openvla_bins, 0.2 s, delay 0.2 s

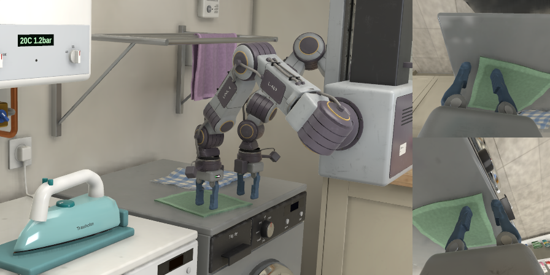R 116 153 1931, -4 98 18, 69 16 -70, 36. L 1 170 1816, -4 98 18, -69 -16 70, 36. Base. Camera 1383, 4 -98 -18

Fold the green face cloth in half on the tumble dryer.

127 132 129 128 128 128 126 128 132 129 128 128 128 129 128 128 128
